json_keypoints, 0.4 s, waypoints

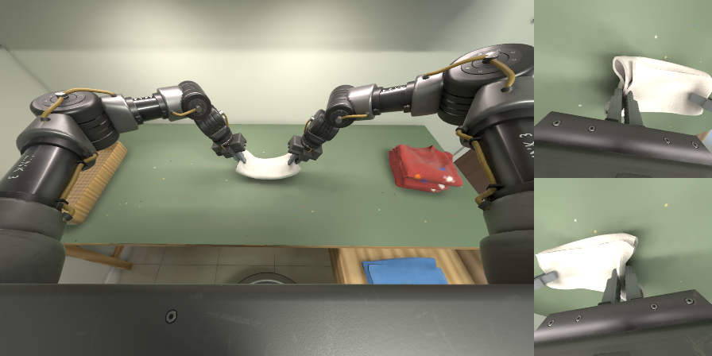R 579 -100 845, 10 34 -94, -3 -94 -34, 10. L 591 100 845, 6 -35 -94, -9 -94 34, 6. Base. Head 0 54. Camera 123 0 1380, 58 0 -81, 0 -100 0
{"right": {"points": [567.0, -140.1, 957.7, 579.6, -85.6, 850.5, 578.8, -113.5, 840.3]}, "left": {"points": [583.2, 142.2, 957.6, 589.6, 88.0, 849.9, 591.9, 112.7, 840.9]}, "base": [0.0, 0.0, 0.000], "head": [0.001, 0.951]}

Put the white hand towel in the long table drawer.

{"right": {"points": [573.6, -153.9, 984.7, 578.7, -100.1, 876.8, 581.4, -123.6, 868.2]}, "left": {"points": [550.2, 131.3, 983.7, 563.3, 79.1, 875.7, 562.1, 102.8, 867.0]}, "head": [0.003, 0.950]}
